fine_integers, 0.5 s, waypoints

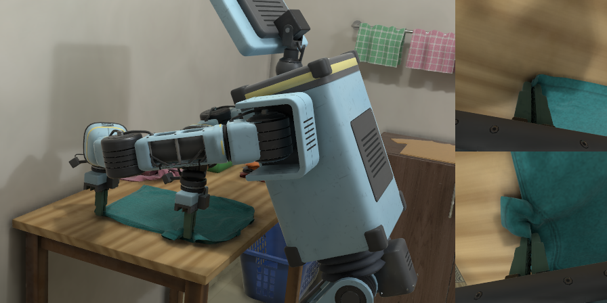R 293 144 824, 0 4 -100, 5 -100 -4, 4. L 582 131 817, 0 3 -100, 2 -100 -3, 3. Base. Camera -366 1504 1461, 37 -89 -26, -91 -40 8
29266,14443,82439,-30989,-827,-6,382,58206,13068,81713,-31102,-347,-34,301,0,0,0

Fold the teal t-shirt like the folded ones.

29058,12000,85627,-30068,-355,-58,272,58534,11303,83564,-30085,-332,-26,228,13,2,0
